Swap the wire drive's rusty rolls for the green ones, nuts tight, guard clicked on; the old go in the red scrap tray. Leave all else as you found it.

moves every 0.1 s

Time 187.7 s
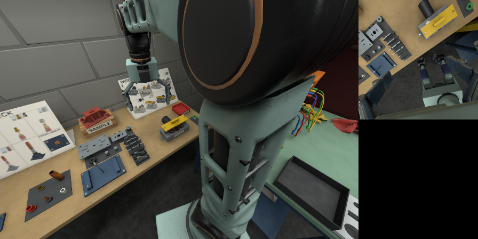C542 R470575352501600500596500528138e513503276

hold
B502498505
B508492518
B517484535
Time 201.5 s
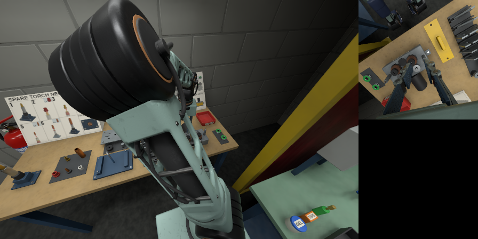C542 R509620359500600500400500501034e484512283

R516513504500507499500
R506522501
R502527501500501500500
R500523501
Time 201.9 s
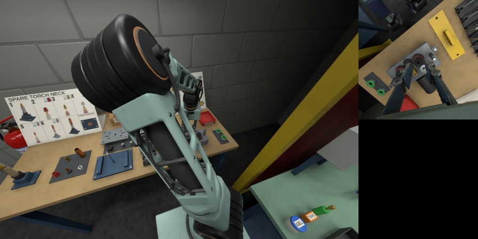C542 R513628360500600500400500507034e482515290

R500517500
R500509499
hold
hold
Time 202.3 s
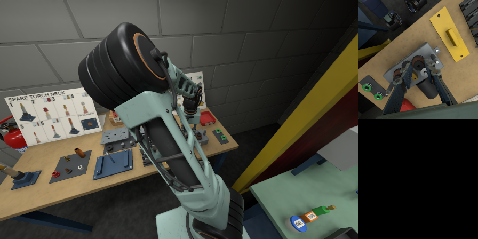C542 R513633360500600500400500507034e481517292

hold
R500500500500500500466
hold
hold
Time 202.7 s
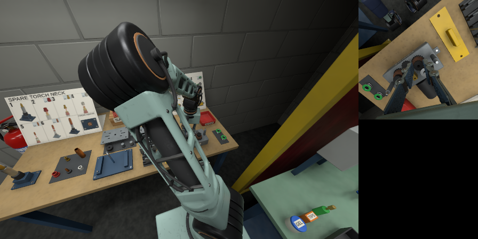C542 R513633360500600500400500507027e481517292

hold
hold
hold
R500499500500496500500
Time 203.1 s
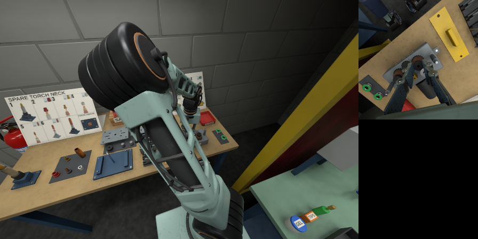C542 R513633360500600500400500507024e481517292

R500499500500478500500
R500499500500459499500
R500499500501450500500
R501499500501448500500
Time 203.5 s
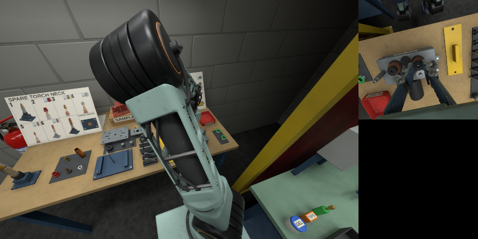C542 R513633360500600500410500457024e488513292

R501499500500448500500
R500499500500448500500
R500499500500449500500
R500499500500448500500
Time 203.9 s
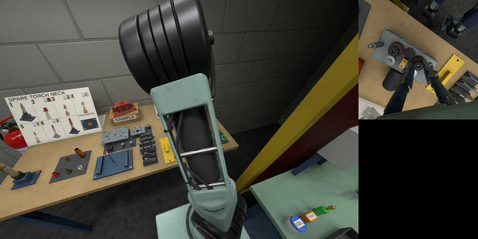C542 R513633360500600500467500406024e497509292

R501499500500448500500
R501499500500449500500
R501499500500448500500
R500499500500448500500
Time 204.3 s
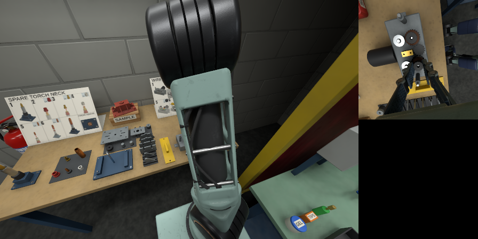C542 R513633360500600500543500410024e504508292

R500499500500447500500
R501499500500448500500
R501499500501449500500
R501499500501448500500
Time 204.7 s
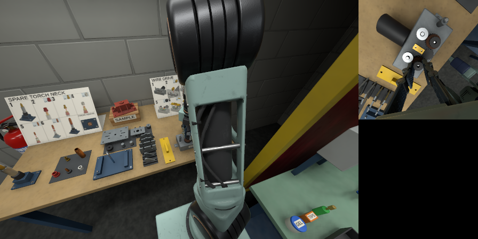C542 R513633360500600500594500467024e509507292

R501499500500448500500
R501499500500448500500
R501499500500448500500
R501499500500447500500e503499499
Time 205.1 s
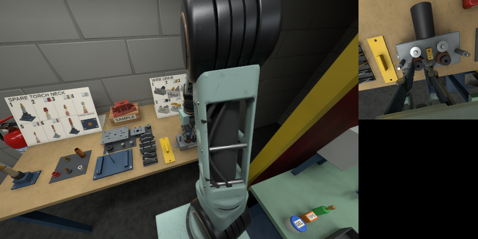C542 R513633360500600500594500535024e512506292

R501499500500449500500
R501499500500449500500
R501499500501448500500
R501498500501448500500
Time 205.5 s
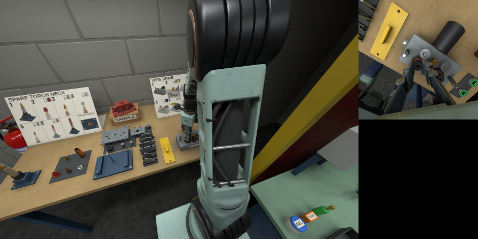C542 R513633360500600500541500591024e514506293

R501498500500449499500
R501498500501449499500
R501498500501448500500
R501498500501448500500
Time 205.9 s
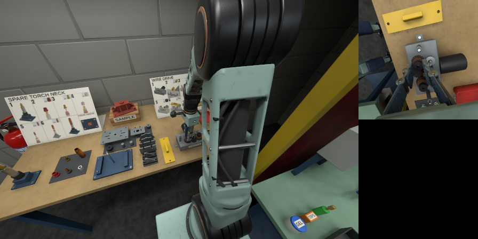C542 R513633360500600500465500594024e517506293

R501498500501448499500
R501498500501448500500
R501498500501448500500
R501498500501451500500
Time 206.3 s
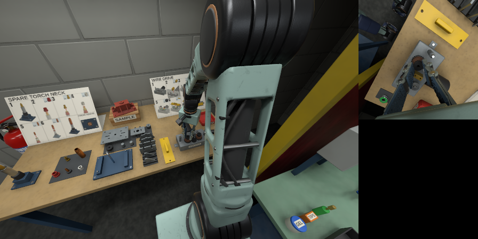C542 R513633360500600500405500532024e519506293

R501498500500470500500
R501498500500489500500
hold
hold
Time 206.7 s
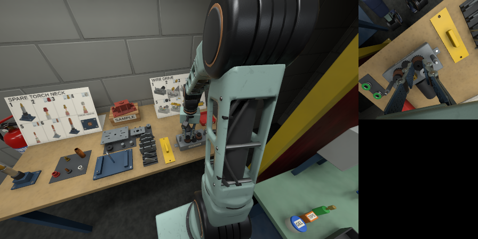C542 R513633360500600500400500505024e520506293

R501498500500501500510
R501498500500501500509
hold
hold
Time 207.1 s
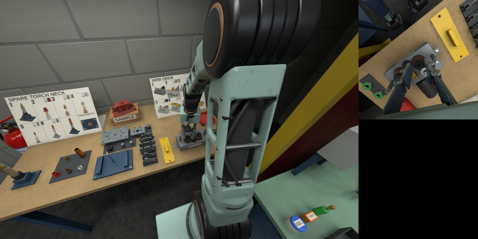C542 R513632360500600500400500505033e520506293

R500501500500504500500
R500501500500522500500
R500500500500542500500
R499500500500552500500
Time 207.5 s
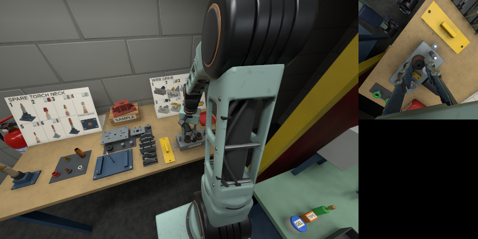C542 R513632360500600500407500537033e519506293

R499500500500553500500
R500500500500553500500
R500500500500553500500e492500499
R500500500500554501500
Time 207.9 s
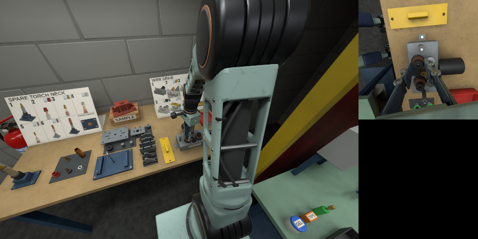C542 R513632360500600500453500588033e516506292

R499500500500553501500
R501500500499553500500
R500500499499553500500
R500500500500553500500
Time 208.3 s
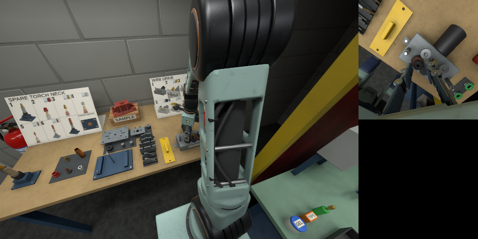C542 R513632360500600500541500591033e514506292

R500500500500553500500
R500500500500553500500
R500500500500553500500
R500500500500553501500e490501499
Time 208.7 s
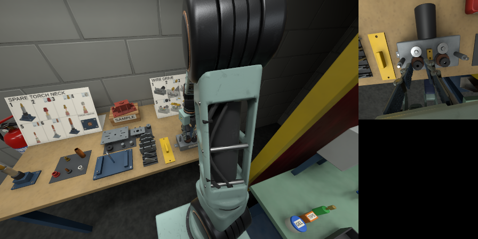C542 R513632360500600500594500534033e512506292

R500500500500553501500
R499500500500553500500
R500500500499553500500
R500500500499553500500
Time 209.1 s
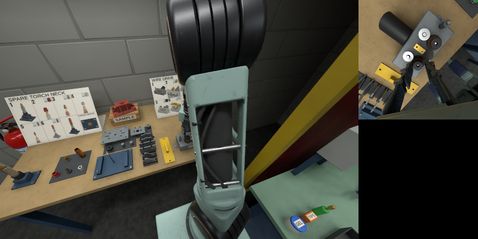C542 R513632360500600500590500456033e508507292

R500500500500553500500
R500500500500553500500
R500500500500553500500
R500500500500552500500
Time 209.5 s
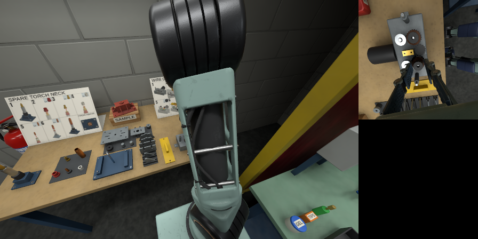C542 R513632360500600500530500405033e503508292

R500500500500552500500e485504499
R500500500500554500500
R499501500500554500500
R500500500500552500500
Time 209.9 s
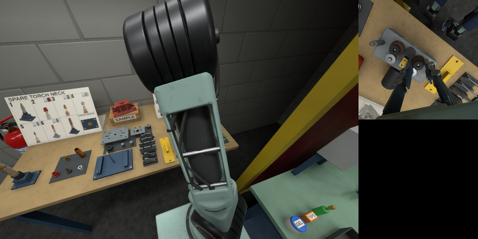C542 R513632360500600500462500408033e497509291

R500500500500553500500e479507500
R500500500500553500500
R500501500500553500500
R500501500500553500500
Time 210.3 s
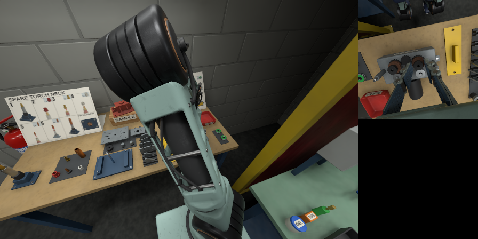C542 R513632360500600500407500464033e488513292

R500500500500549500500
R500500500500529500500
R500500500500510500500
hold
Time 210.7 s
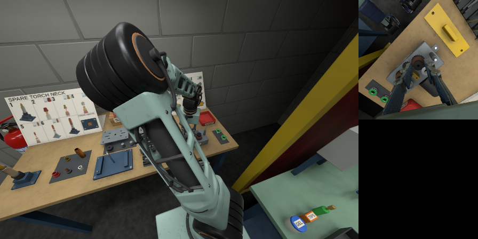C542 R513632360500600500402500520033e481517292

R500500500500500500500
hold
R500500500500500500467
hold
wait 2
